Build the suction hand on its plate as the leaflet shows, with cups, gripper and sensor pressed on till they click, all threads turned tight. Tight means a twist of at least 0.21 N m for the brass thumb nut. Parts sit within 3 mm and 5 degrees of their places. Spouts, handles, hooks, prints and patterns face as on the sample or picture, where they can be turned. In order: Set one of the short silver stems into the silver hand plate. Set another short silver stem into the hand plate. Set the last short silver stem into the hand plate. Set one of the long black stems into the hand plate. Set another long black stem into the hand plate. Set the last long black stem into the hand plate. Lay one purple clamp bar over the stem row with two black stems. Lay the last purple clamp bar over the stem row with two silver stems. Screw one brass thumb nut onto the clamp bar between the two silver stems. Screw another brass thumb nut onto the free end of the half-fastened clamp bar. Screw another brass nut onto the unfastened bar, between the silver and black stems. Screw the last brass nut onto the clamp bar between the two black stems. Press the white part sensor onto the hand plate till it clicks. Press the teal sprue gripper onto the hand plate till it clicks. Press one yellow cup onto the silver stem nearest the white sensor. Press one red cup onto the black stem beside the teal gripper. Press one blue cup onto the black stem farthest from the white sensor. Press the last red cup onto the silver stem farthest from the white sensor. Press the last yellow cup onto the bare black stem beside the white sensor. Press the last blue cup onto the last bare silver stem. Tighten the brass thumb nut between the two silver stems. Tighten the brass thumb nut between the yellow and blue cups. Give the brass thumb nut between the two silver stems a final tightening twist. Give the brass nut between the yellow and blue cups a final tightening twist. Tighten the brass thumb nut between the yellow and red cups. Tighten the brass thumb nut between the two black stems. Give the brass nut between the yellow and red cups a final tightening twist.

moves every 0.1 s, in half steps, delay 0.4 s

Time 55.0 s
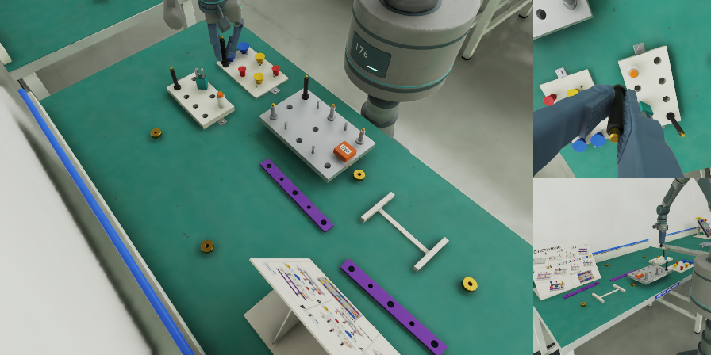C558 R466665442499600500400499493011e533537468

R585528429
R585532431
R583534431
R578536436
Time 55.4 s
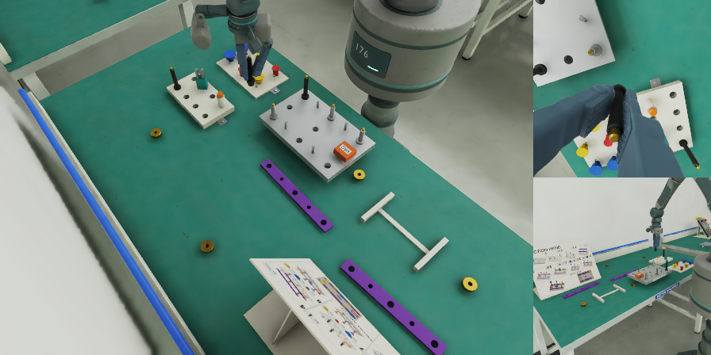C558 R483668426499600500400499493011e540535460

R568534443
R556530453
R538522470
R524514482
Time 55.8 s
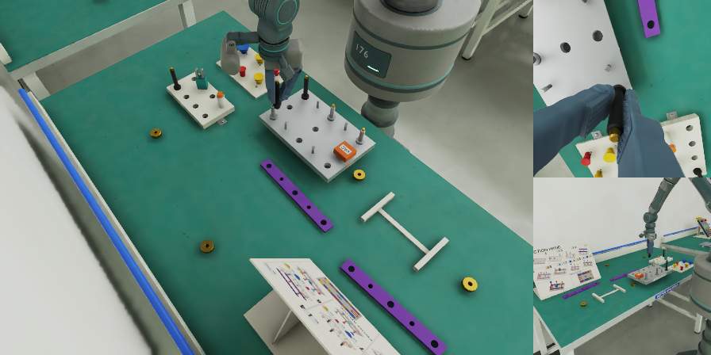C558 R500675412499600501400499492011e546536451

R511506494
hold
hold
hold
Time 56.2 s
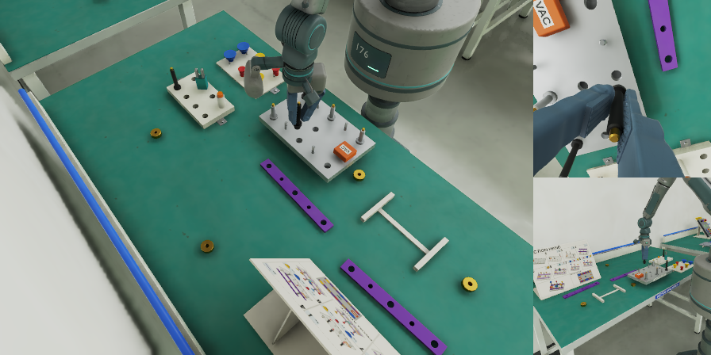C558 R511682402499600501400500492011e549539442

hold
hold
R499498504
hold
R499498504
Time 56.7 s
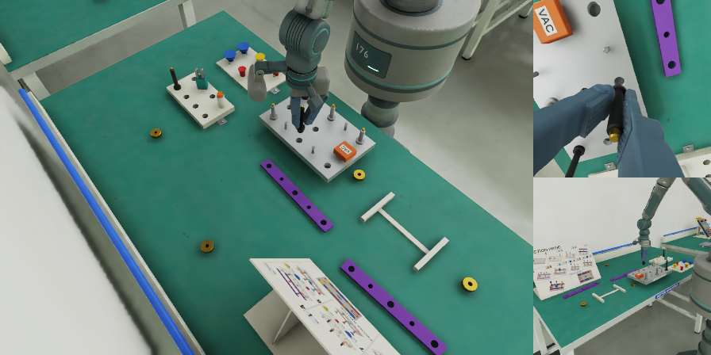C558 R513683401500600500400500492011e549540441

hold
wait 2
R500506502
R500518502
R500534502
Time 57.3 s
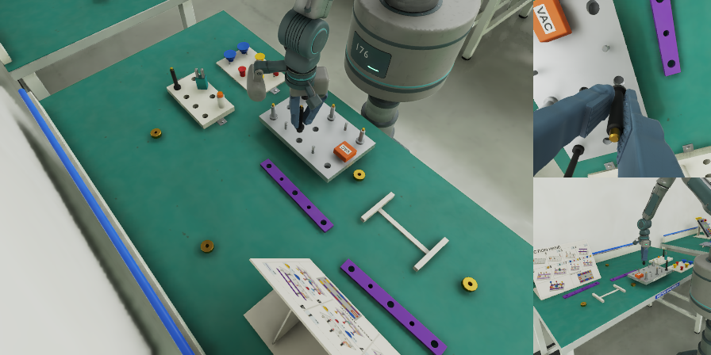C558 R512683401500600500400500492010e549540442

R500542502
R503538504
R500528502
R503518504
R500514502
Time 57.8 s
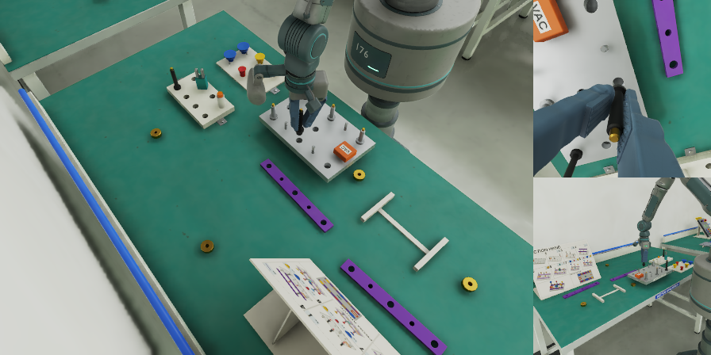C558 R512687401500600500400500492010e547542440

R500512502
R500512502
hold
hold
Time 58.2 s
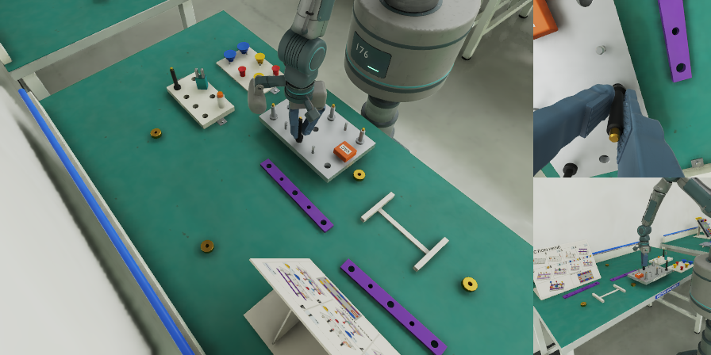C558 R512693401500600500400500492010e544546437

R500500502500500500511
hold
hold
hold
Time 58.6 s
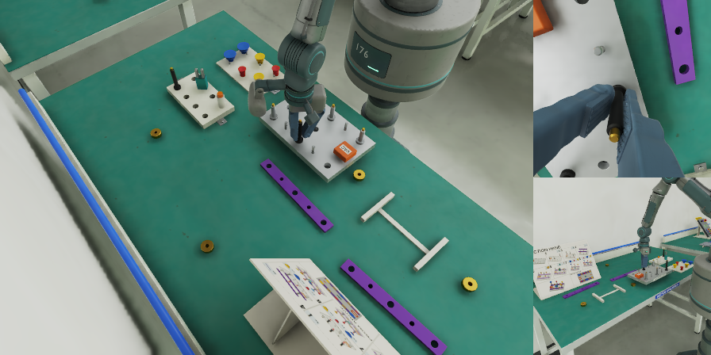C558 R512696401500600500400500492011e543548436

R500498502
R498498502
hold
hold
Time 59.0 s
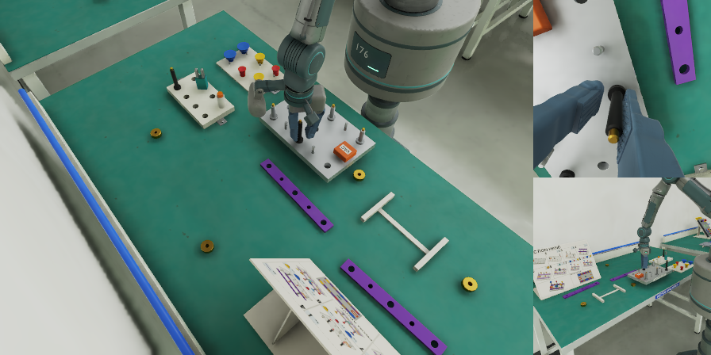C558 R512696401500600500400500492022e543548436

hold
R500486502
R500470502
R500446502
R500430502
R500420502
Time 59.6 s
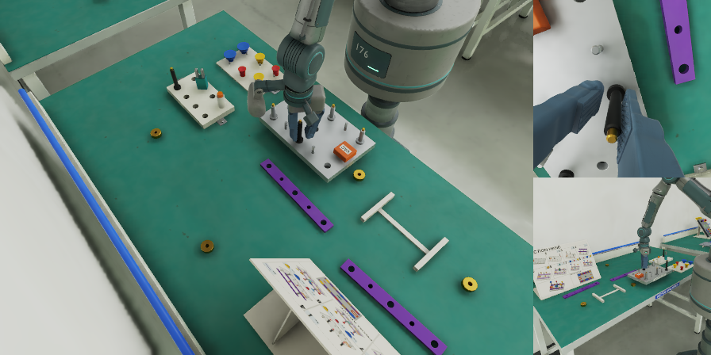C558 R512696401500600500400500492022e543548436

R499420504
R486432512
R469446521500500500503
R443460539
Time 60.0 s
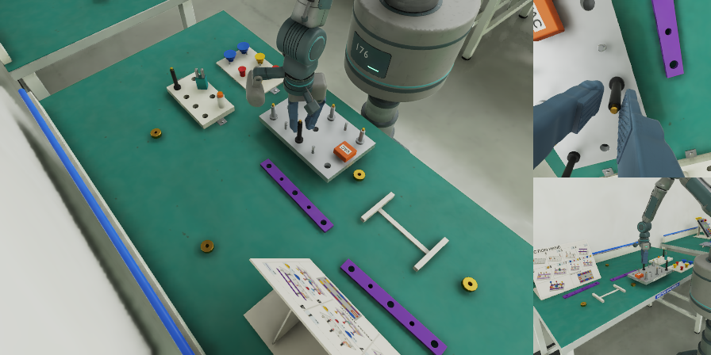C558 R511685401500600500400500492022e546542440

R423470552
R406480562
R402490565
R401496567
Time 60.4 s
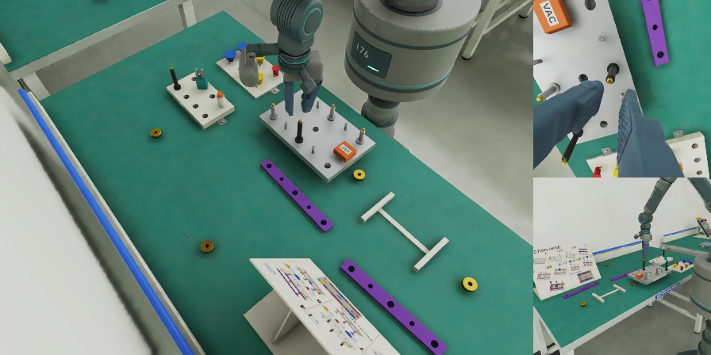C558 R507673404500600500400500492022e550535447

R401500567
R401504567
R402508565
R402508565
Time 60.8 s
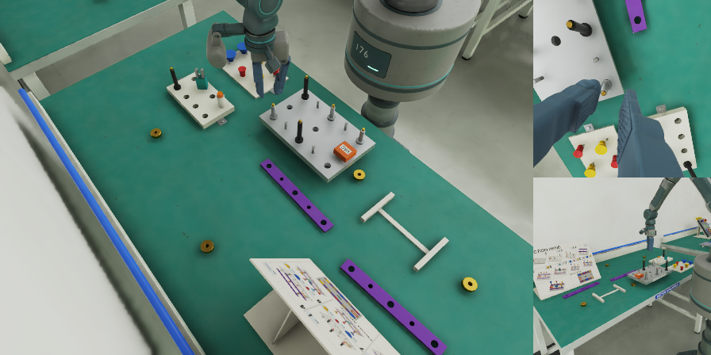C558 R489670416501600499400501492025e543535454

R402510565
R402512565
R402514563
R402514563
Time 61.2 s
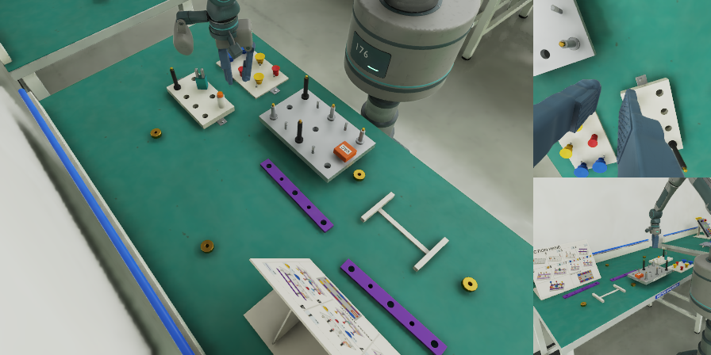C558 R469671429501600499400501492025e533541461

R404516565
R406518564
R408520560
R419520552
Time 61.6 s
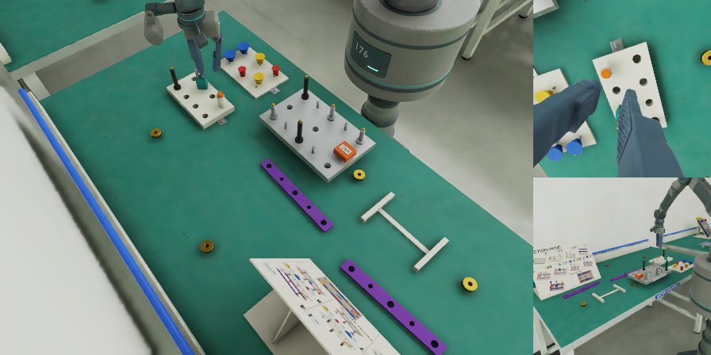C558 R448674443501600499400501492025e521549467

R432518544
R454514531
R472510518
R491504507
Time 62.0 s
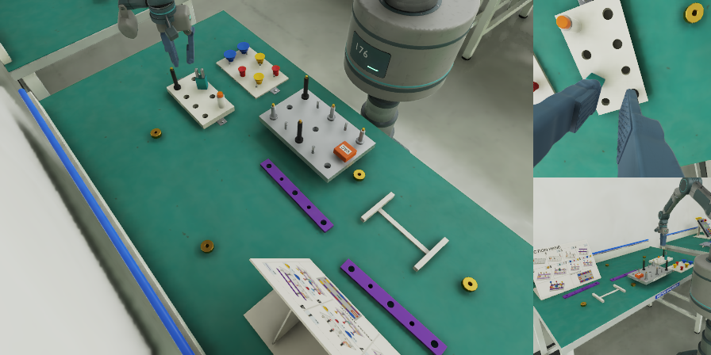C558 R429678456501600499400501492025e510562473

R498498502
hold
hold
hold
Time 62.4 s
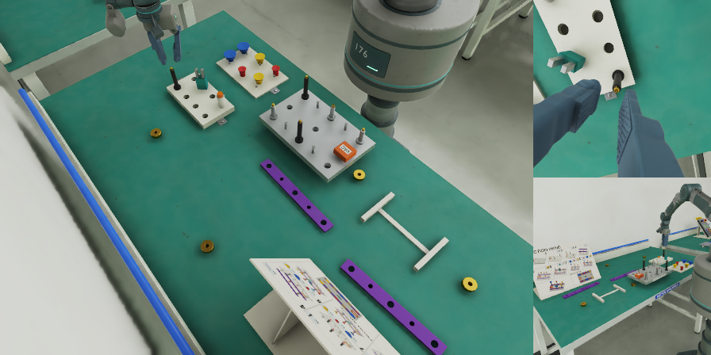C558 R420681461501600500400501493025e504572476

hold
hold
R506496497
R505496495
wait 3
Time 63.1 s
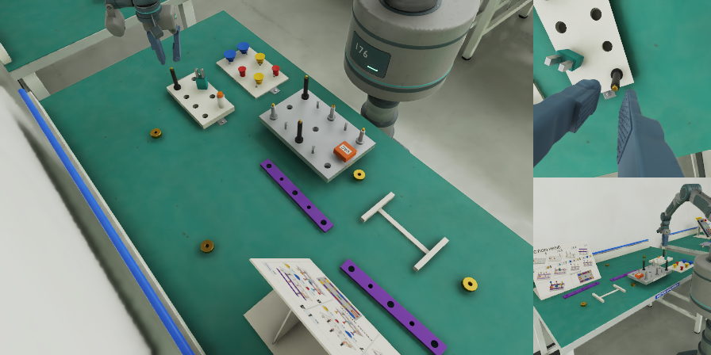C558 R420681462500600500400500493025e503572477

R504504501
R504514501
R504532501
R504546499
R504562499
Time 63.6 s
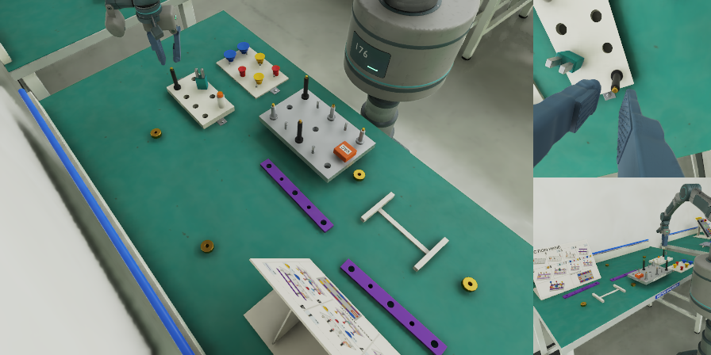C558 R420681461500600500400500493025e503572476

R504566499
R506562499
R506546499
R506530499
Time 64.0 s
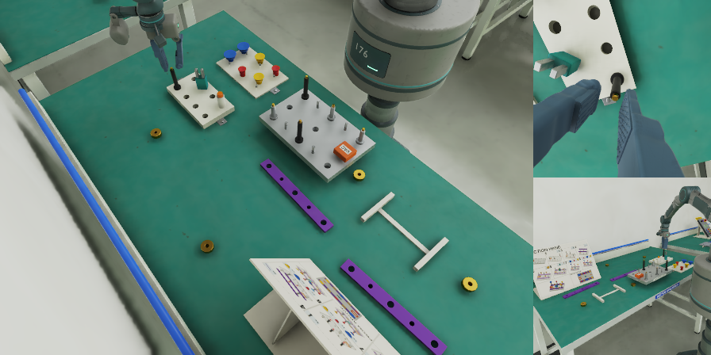C558 R420689461500600500400500493025e502575476

R506518501
hold
hold
hold
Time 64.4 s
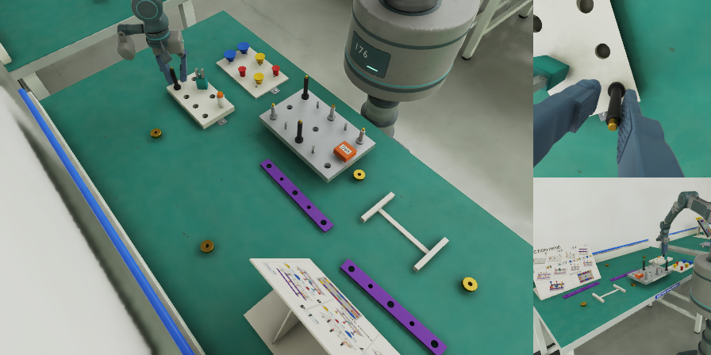C558 R421701461500600500400500493025e499583476

R504498499500500502475
hold
hold
R502496500
hold
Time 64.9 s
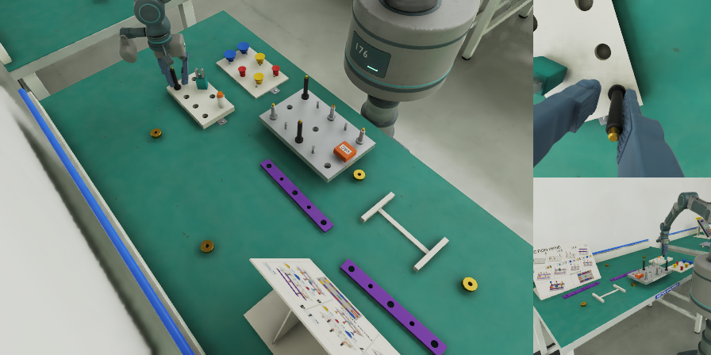C558 R421703461500600500400500493025e499584475

hold
hold
R502484500
R504472499
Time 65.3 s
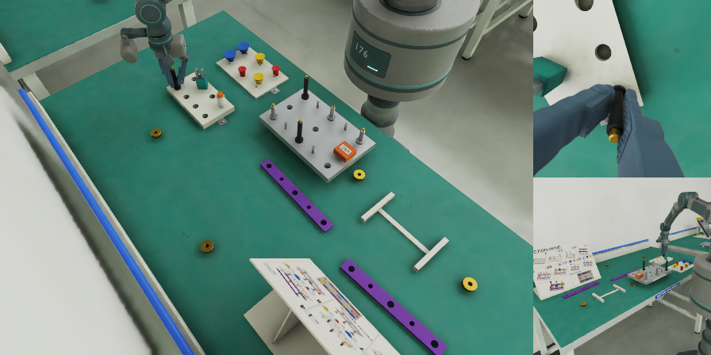C558 R421703461500600500400500492011e499584475

R506452497500498500500
R513440494500494500500
R526432482500484500500
R542436472502474498500
R555444462502466498500
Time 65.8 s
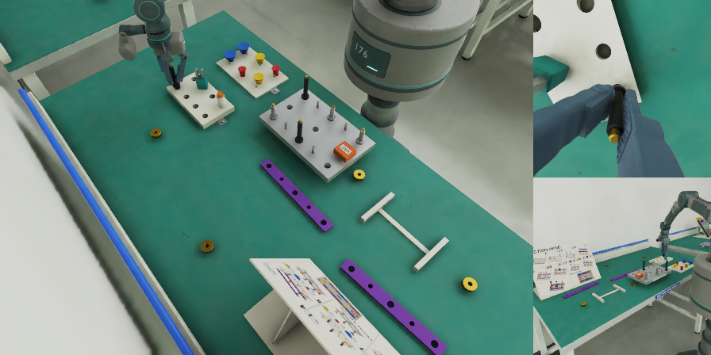C558 R421700461499600500400499492011e500582475

R562452456500462500500
R570456451500460500500
R577458446500460498500
R584462439500460498500
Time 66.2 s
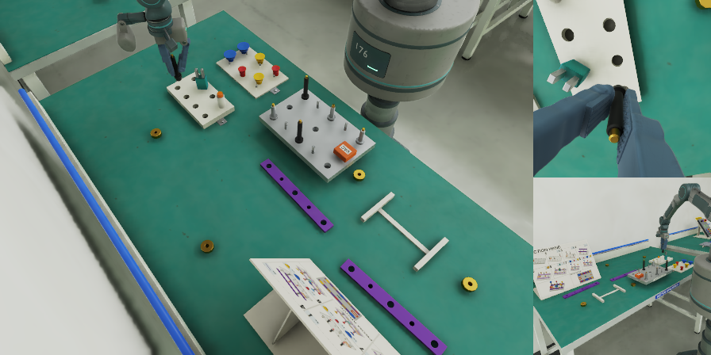C558 R427688457500600500402500479011e504571474

R590464436500462498500
R593468434500462500500
R595470433500462500500
R595474433500464498500
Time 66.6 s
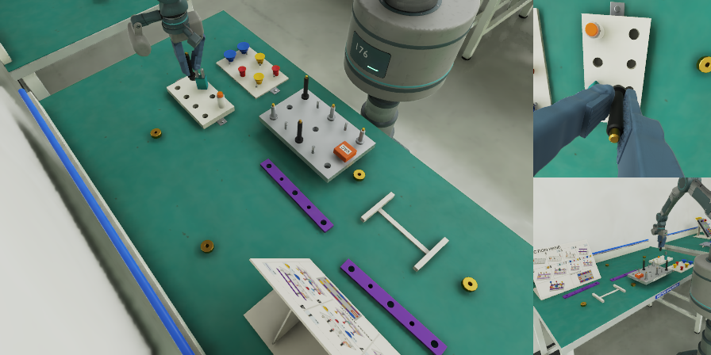C558 R440679447500600500412500453011e513558469

R595476433500466498500
R595480431500466498500
R597484431500464498500
R597486431500464498500
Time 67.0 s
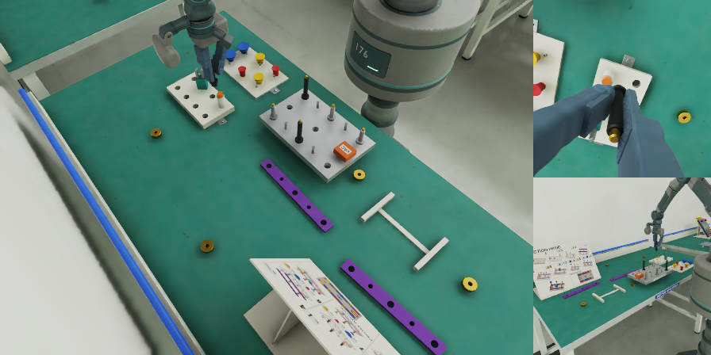C558 R459674433499600500427499431011e524547463

R595488431500466500500
R595490431500466500500
R597492431500464498500
R597496431498462498500
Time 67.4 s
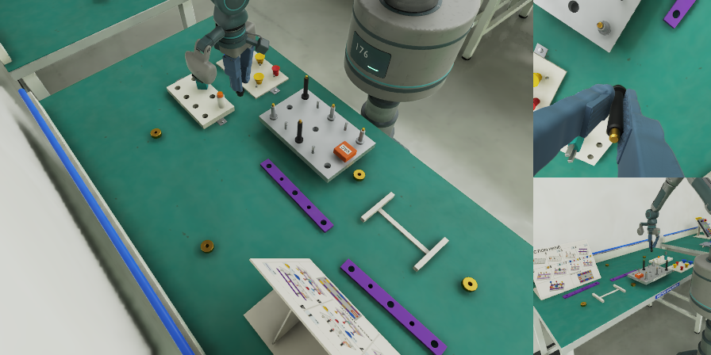C558 R477670419500600500446500416010e535540457

R595500433498462498500
R592504436500462498500
R588508439500462498500
R580512442500460498500
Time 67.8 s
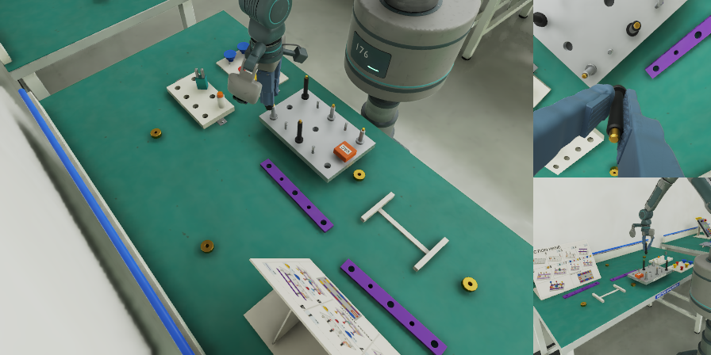C558 R496669405499600501469501405010e545536450

R575516447498460498500
R566520454498460500500
R559526459498462500500
R548534467500468500500
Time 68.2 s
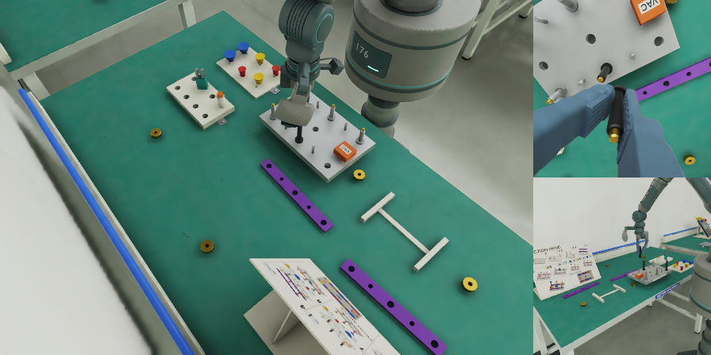C558 R514670392500600501496501400010e554536443

R539538474500474498500
R524534486500484498500
R512526496498492500500
R502514502
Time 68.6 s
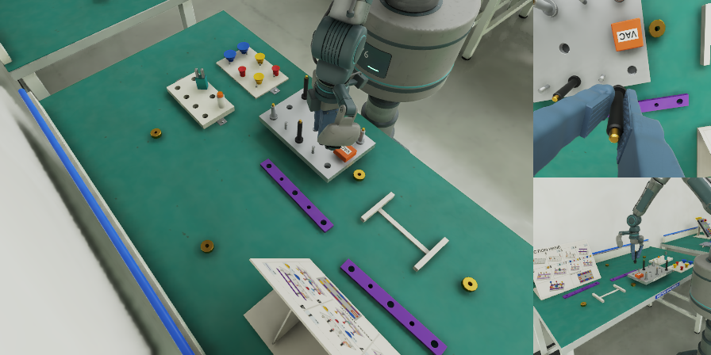C558 R527676382499600500523500403010e559538436

hold
hold
R500496502
hold
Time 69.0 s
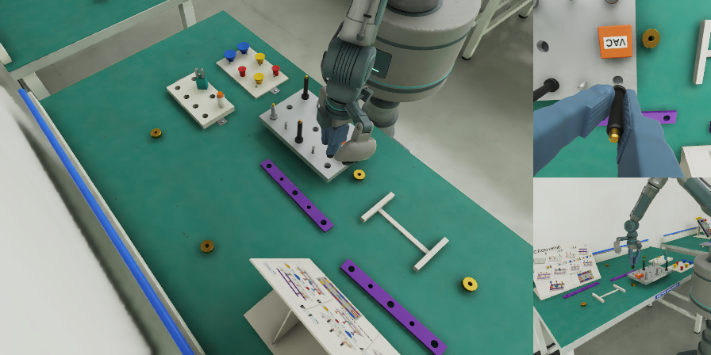C558 R531683379500600500533500406010e560542430

hold
hold
R499498506
hold
hold
R498496502
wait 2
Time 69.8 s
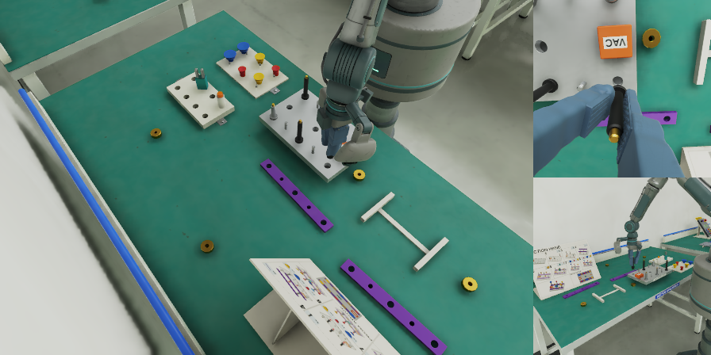C558 R531683379499600500533500406010e560543430

R501506504
R501518504
R500534502
R498542500
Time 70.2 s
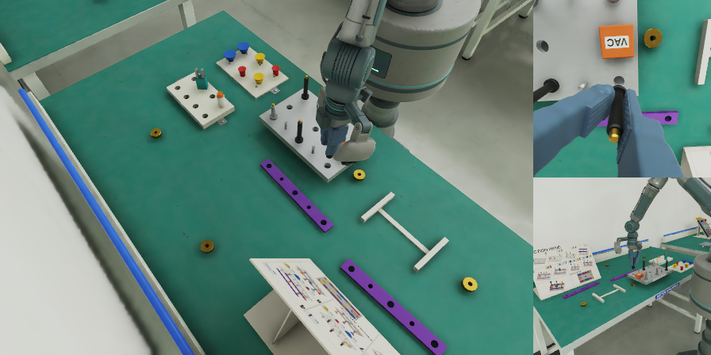C558 R531683379499600500533500406010e560543430

R500538502
R501528504
R501518504
R501514504
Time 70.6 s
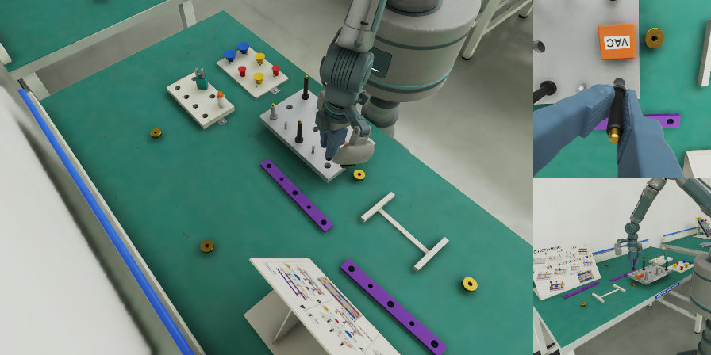C558 R531687379500600500533500406010e559545428

R500512502
R500510502
R500506502
hold
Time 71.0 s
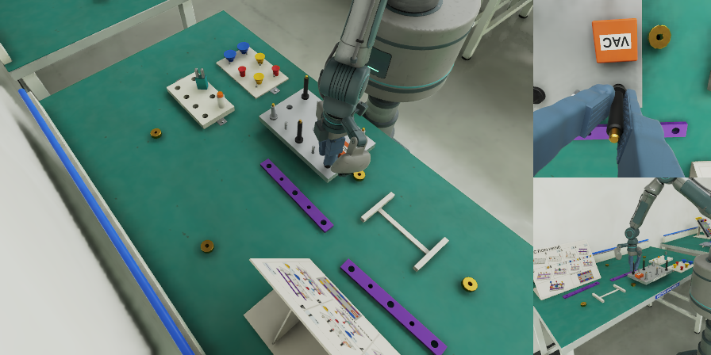C558 R531694379499600500533500406010e557549425

hold
R500498502
hold
hold
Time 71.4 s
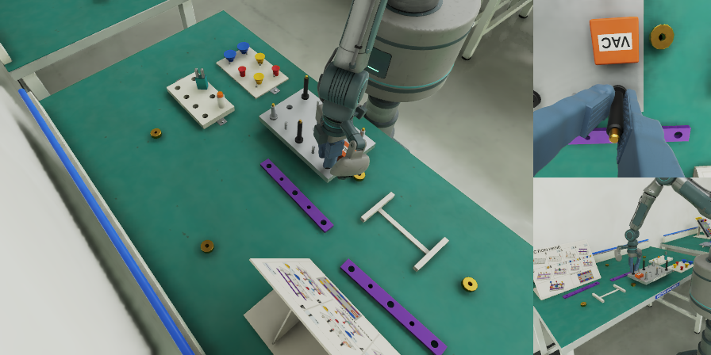C558 R531696379500600500533500406010e556551424

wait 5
R500498502500500500511
R500500502
hold
hold
R500498502
R502498502
R502498500
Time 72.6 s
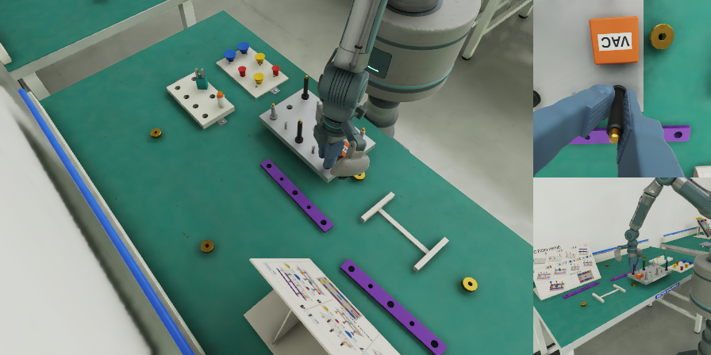C558 R531696379499600500533500406011e556551424

hold
hold
R500496502
R500486502
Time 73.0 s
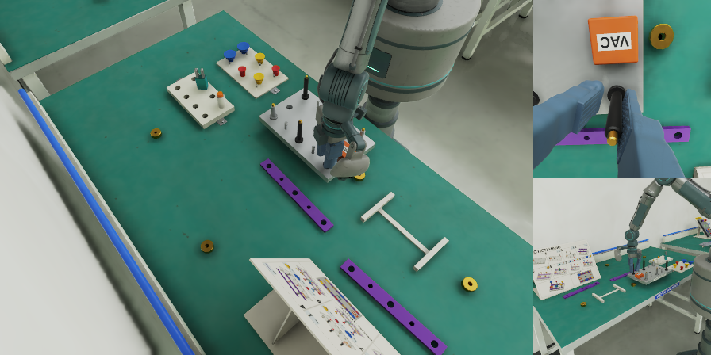C558 R531696379499600500533500406022e556551424

R500474502
R501452504
R501434504
R500418502
R500416502
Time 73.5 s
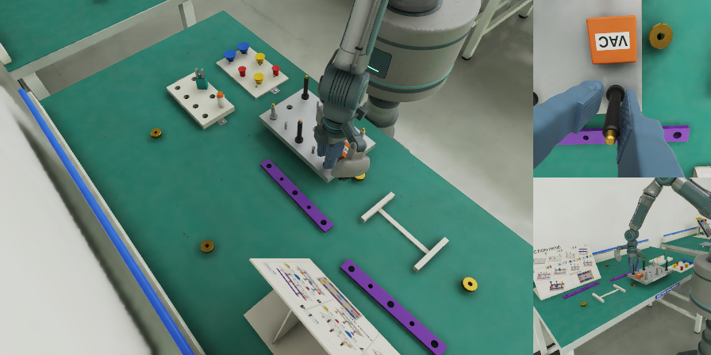C558 R531696378499600500533500406022e556551424

R496430501500506498500
R492450501498514498514
R488470498498522498500
R483482496496528499500
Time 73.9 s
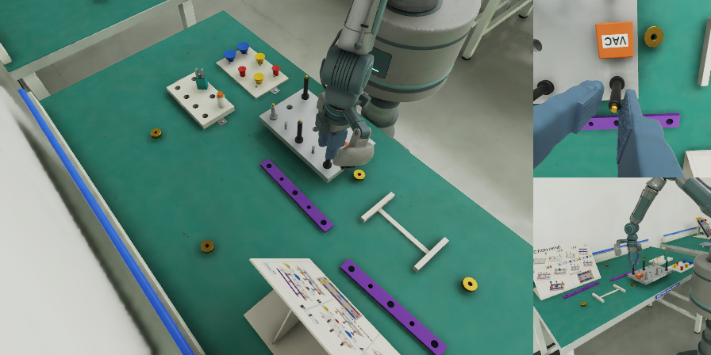C558 R531684379499600500533500406022e559543429

R477492495496534499500
R471500494496536499500
R469508492496538499500
R466516491494538501500
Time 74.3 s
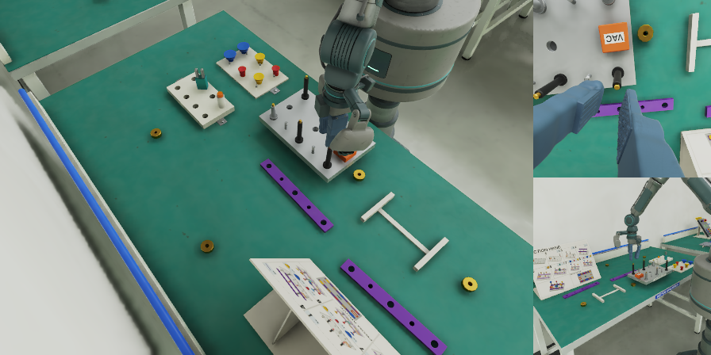C558 R529673378500600499525499403026e561538435

R462524491494538501500
R460530492494538501500
R460536492494538501500
R460538490494538503500
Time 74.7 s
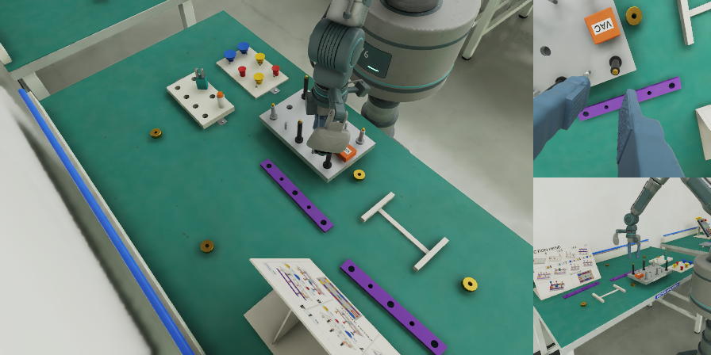C558 R524673376501600496500496400036e558539435

R460540492494538503500
R460540490494538503500
R462542491494538503500
R465544493495536505500
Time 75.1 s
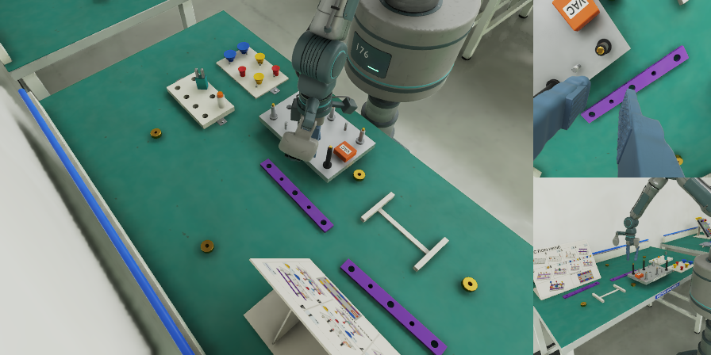C558 R516680374499600492473492404036e553544432

R469540494495536505500
R475536496497536505500
R479532495496532503500
R486528498496526503500
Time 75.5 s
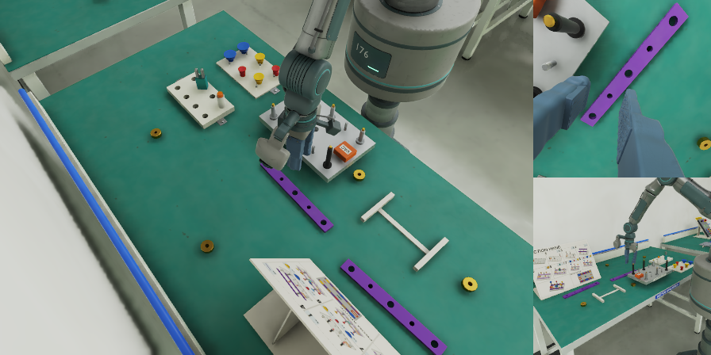C558 R508689372495599490449489415036e548551428

R488520500498518502500
R494516501498512502500
R498508500
hold
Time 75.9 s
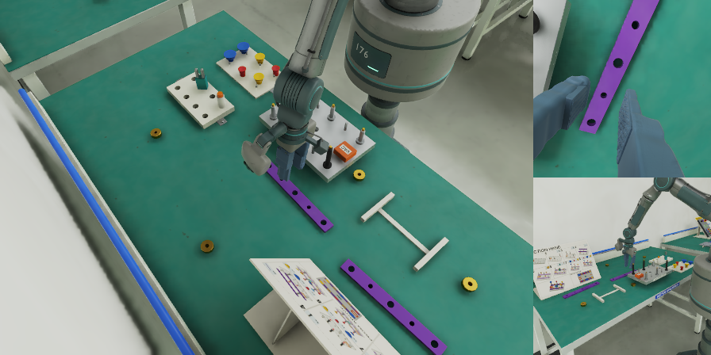C558 R503697370490599490430486430036e545558425

R500496502500500500500
hold
hold
R503508504500502500500
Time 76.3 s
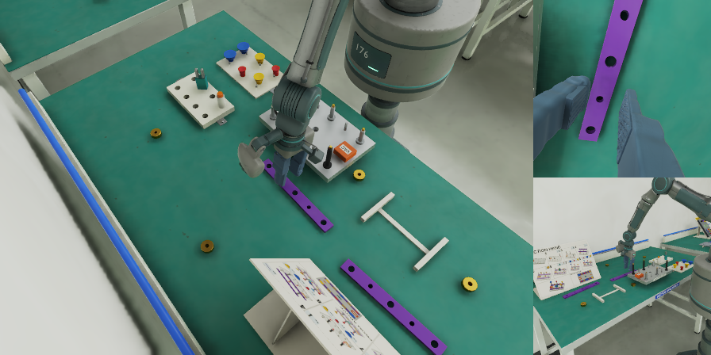C558 R501701370488599490424484437036e543561423

R503520504
R503534504500502500500
R502538502
R505532503
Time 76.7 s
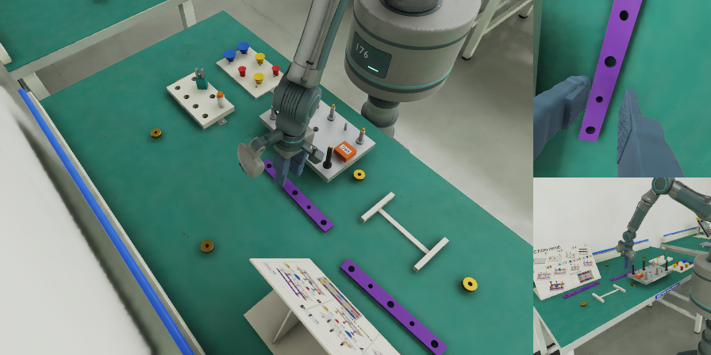C558 R501701370488599490424484437036e543561423

R505524503
R503516504
R503514504
R500508502
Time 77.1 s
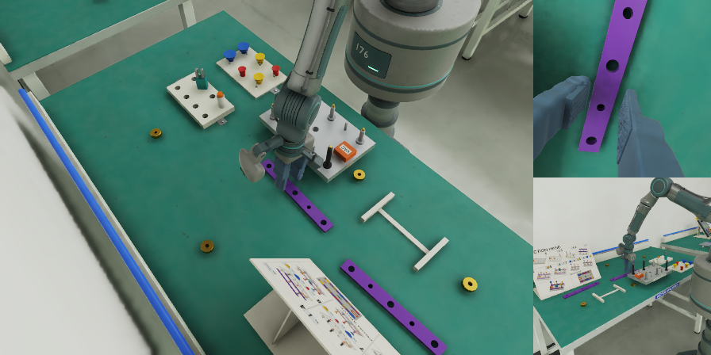C558 R501707370488599490423484439036e542565421

R500506502500502500496
hold
R500506502
hold
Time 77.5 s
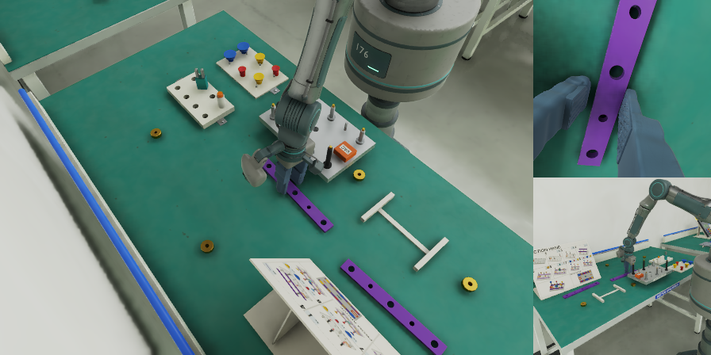C558 R502711370488599490423484438035e541568420

R496504499496500503492
hold
hold
hold
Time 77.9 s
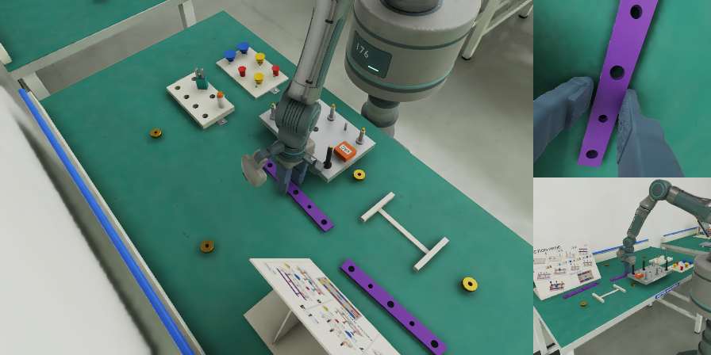C558 R502711371489599492422486439033e541569419

R498502500498500502495
hold
hold
R498490500
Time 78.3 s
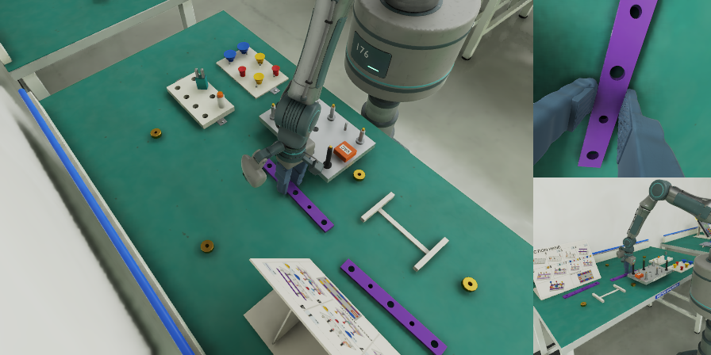C558 R502712370489599491422486439028e541569419

R498476500498498502500
R501448504498494502500
R503424506500490500500
R505410507500480500500
R505412507500472500500
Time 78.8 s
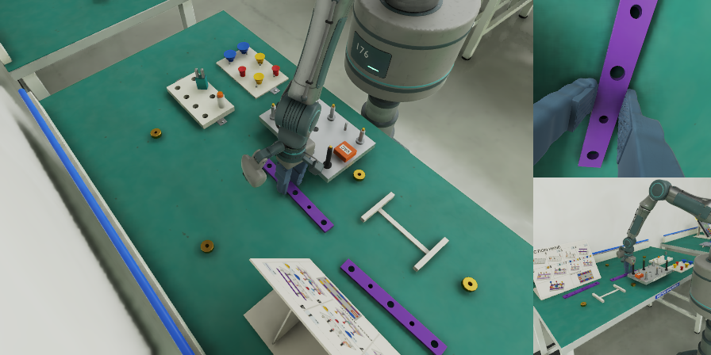C558 R502711370488599491422485439028e541569420

R505424509500464500500
R505436509500462498500
R508448511500460498500
R508454511500460500500
